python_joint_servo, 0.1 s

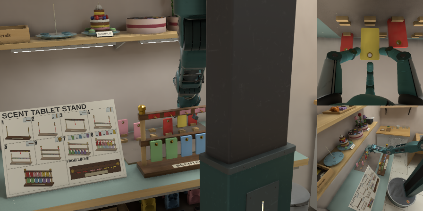R joints 32 47 37 -30 -53 -53, 667 -373 116, 74 -16 -66, 50 78 37, 45, tips 0 -34 152, 28 16 152, -22 13 150. Torso joints 704. Base. Camera -776 693 667, 80 -52 -28, -55 -83 -3
arm.servo_j([0.556, 0.828, 0.653, -0.524, -0.931, -0.932])
arm.gripper.move(0.045)
arm.move_thumb(0.000, -0.034, 0.152)
arm.move_index(0.028, 0.016, 0.152)
arm.move_middle(-0.022, 0.013, 0.150)
torso.move(0.704)
base.move(0.000, 0.000, 0.000)

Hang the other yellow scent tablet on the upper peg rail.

arm.servo_j([0.558, 0.825, 0.662, -0.521, -0.935, -0.939])
arm.gripper.move(0.030)
arm.move_thumb(0.000, -0.027, 0.150)
arm.move_index(0.020, 0.012, 0.150)
arm.move_middle(-0.021, 0.013, 0.150)
